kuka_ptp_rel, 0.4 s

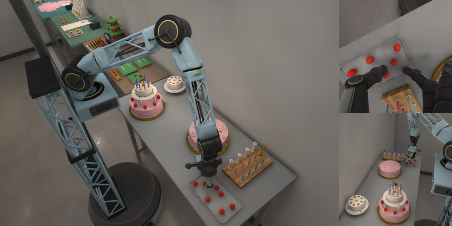R joints 38 62 -30 100 -125 -35 12, 395 -561 78, 2 4 -100, 42 91 4, 41, tips 0 -34 176, 30 123 159, 0 31 178, -30 123 159. Torso joints 767. Camera 21 -992 1075, 32 65 -69, 86 -50 -8

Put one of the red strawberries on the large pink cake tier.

PTP_REL {A1 0.48, A2 0.66, A3 0.41, A4 -0.25, A5 0.45, A6 0.45, A7 -0.57}
GRIP(40.9)
